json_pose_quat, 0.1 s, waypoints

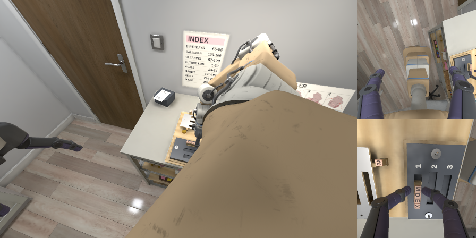R 143 -433 79, 0 2 -100, -25 97 2, 20, tips 0 -19 146, 0 18 147. L 347 -2 409, 0 0 -100, 0 -100 0, 126, tips 0 75 146, 0 -74 147. Base. Head -60 50. Camera 53 -70 698, 32 -56 -77, -87 -50 0
{"right": {"position": [0.143, -0.433, 0.079], "rotation": [0.002, -0.127, 0.992, 0.009], "gripper": 0.020, "thumb": [0.000, -0.019, 0.146], "index": [0.000, 0.018, 0.147]}, "left": {"position": [0.347, -0.002, 0.409], "rotation": [0.001, -1.000, 0.000, 0.001], "gripper": 0.126, "thumb": [0.000, 0.075, 0.146], "index": [0.000, -0.074, 0.147]}, "base": [0.000, 0.000, 0.000], "head": [-1.047, 0.871]}

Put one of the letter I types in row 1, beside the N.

{"right": {"position": [0.120, -0.514, 0.084], "rotation": [0.003, 0.052, 0.999, 0.010], "thumb": [0.000, -0.019, 0.147], "index": [0.000, 0.017, 0.147]}, "left": {"position": [0.347, -0.002, 0.408], "rotation": [0.000, -1.000, 0.000, 0.000]}, "base": [0.000, 0.000, -0.001], "head": [-1.045, 0.871]}
